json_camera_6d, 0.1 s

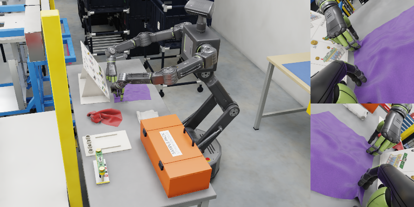R -291 -144 2445, -4 83 55, 15 55 -82, 41, tips 15 19 124, 23 75 125, 6 75 125, -10 40 66, -21 39 59. L -237 -44 2295, -3 83 56, 46 50 -73, 41, tips 15 -19 124, 24 -75 125, 6 -75 125, -10 -40 66, -22 -39 59. Base. Camera 1257, 3 -83 -55
{"right": {"position": [-0.291, -0.144, 2.445], "rotation": [0.988, -0.052, 0.146, 0.150, 0.552, -0.820], "gripper": 0.041, "thumb": [0.015, 0.019, 0.124], "index": [0.023, 0.075, 0.125], "middle": [0.006, 0.075, 0.125], "ring": [-0.010, 0.040, 0.066], "little": [-0.021, 0.039, 0.059]}, "left": {"position": [-0.237, -0.044, 2.295], "rotation": [0.887, -0.234, 0.397, 0.460, 0.505, -0.730], "gripper": 0.041, "thumb": [0.015, -0.019, 0.124], "index": [0.024, -0.075, 0.125], "middle": [0.006, -0.075, 0.125], "ring": [-0.010, -0.040, 0.066], "little": [-0.022, -0.039, 0.059]}, "base": [0.000, 0.000, 0.000]}

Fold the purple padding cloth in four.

{"right": {"position": [-0.289, -0.158, 2.440], "rotation": [0.993, -0.029, 0.112, 0.109, 0.554, -0.825], "gripper": 0.043, "thumb": [0.015, 0.019, 0.124], "index": [0.023, 0.075, 0.125], "middle": [0.006, 0.076, 0.125], "ring": [-0.010, 0.040, 0.066], "little": [-0.021, 0.039, 0.059]}, "left": {"position": [-0.235, -0.053, 2.286], "rotation": [0.872, -0.251, 0.420, 0.488, 0.497, -0.717], "gripper": 0.043, "thumb": [0.015, -0.019, 0.124], "index": [0.024, -0.075, 0.125], "middle": [0.006, -0.076, 0.125], "ring": [-0.010, -0.040, 0.066], "little": [-0.021, -0.039, 0.059]}, "base": [0.000, 0.000, 0.000]}
